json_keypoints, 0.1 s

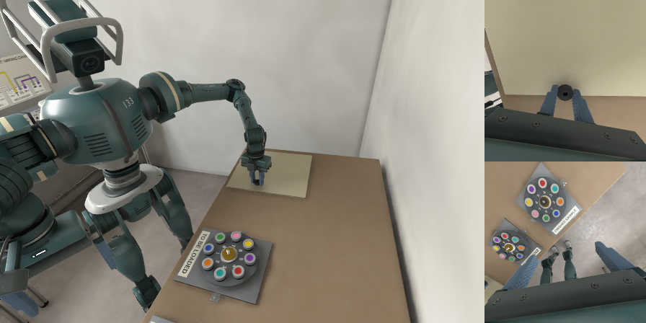R 477 -271 1165, 0 0 -100, -18 -98 0, 110. L 347 364 901, 0 0 -100, 98 20 0, 28. Base. Camera 866 -233 1542, -58 59 -56, 75 66 -9
{"right": {"points": [476.7, -271.8, 1284.8, 488.0, -207.4, 1165.1, 465.2, -335.3, 1164.6]}, "left": {"points": [347.0, 364.6, 1021.1, 370.5, 368.9, 901.1, 323.4, 359.5, 901.2]}, "base": [0.0, 0.0, 0.000]}

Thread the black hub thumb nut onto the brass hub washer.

{"left": {"points": [351.2, 353.8, 1046.1, 369.1, 361.8, 926.1, 333.5, 345.0, 926.1]}, "base": [0.0, 0.1, 0.000]}
